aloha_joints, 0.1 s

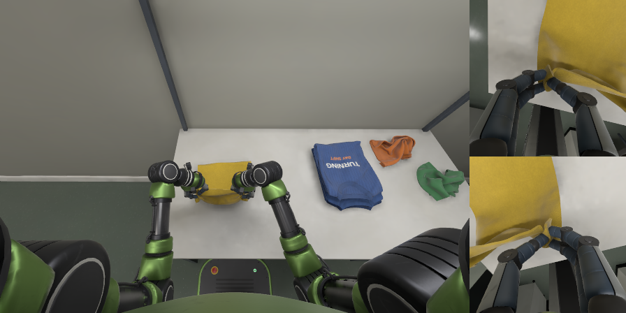R joints -21 -7 118 32 -85 129, 407 -33 976, 2 0 -100, -24 -97 -1, 0, tips 0 -8 145, 12 9 145, -12 7 146. L joints 1 -10 121 39 -97 112, 407 156 977, 2 0 -100, 23 -97 1, 0, tips 0 7 145, 12 -10 146, -12 -9 146. Torso joints 747. Base. Head 0 57. Camera 102 0 1740, 54 0 -84, 0 -100 0
[0.014, -0.176, 2.112, 0.686, -1.698, 1.956, 0.00, 0.000, 0.007, 0.145, 0.012, -0.010, 0.146, -0.012, -0.009, 0.146, -0.372, -0.122, 2.058, 0.550, -1.479, 2.253, 0.00, 0.000, -0.008, 0.145, 0.012, 0.009, 0.145, -0.012, 0.007, 0.146, 0.747, 0.000, 0.000, 0.000, 0.001, 1.000]

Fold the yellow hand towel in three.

[0.014, -0.230, 2.107, 0.687, -1.671, 1.908, 0.00, 0.000, -0.021, 0.127, 0.012, 0.012, 0.135, -0.012, 0.013, 0.135, -0.384, -0.171, 2.054, 0.561, -1.447, 2.220, 0.00, 0.000, 0.019, 0.128, 0.012, -0.011, 0.136, -0.012, -0.013, 0.135, 0.747, 0.000, 0.000, 0.000, 0.000, 1.000]
